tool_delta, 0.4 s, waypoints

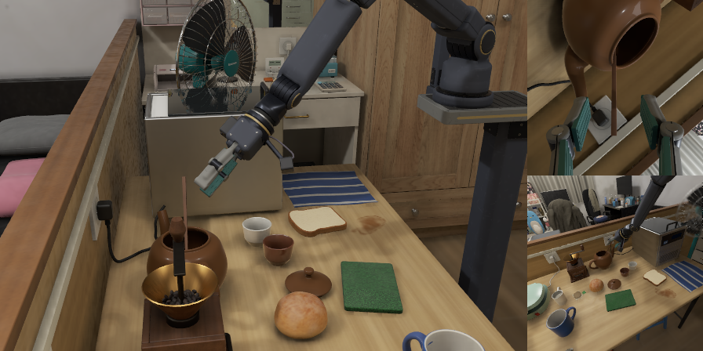R -102 402 903, -64 64 -43, -5 -59 -80, 50. Camera 582, 0 39 92, 100 0 0

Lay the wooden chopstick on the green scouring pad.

R487497521501487505482
